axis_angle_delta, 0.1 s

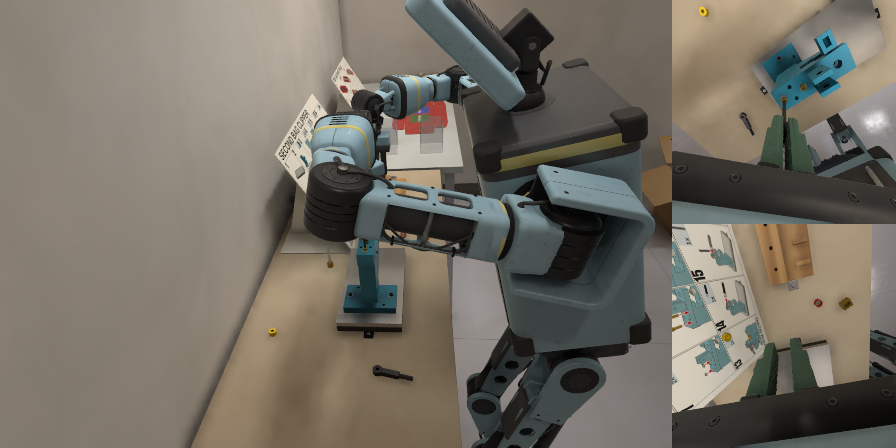R 367 -409 222, 0 0 -100, -100 0 0, 16. L 354 -36 293, -1 1 -100, -73 -68 0, 5. Base. Camera 216 900 851, 18 -84 -52, -98 -14 -11

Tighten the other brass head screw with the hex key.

right position: 0.0 0.0 -0.1
left position: 0.0 0.0 0.0; rotation: 0.00 0.00 1.00 25.6; gripper: 0.0
base: 0.0 0.0 0.0
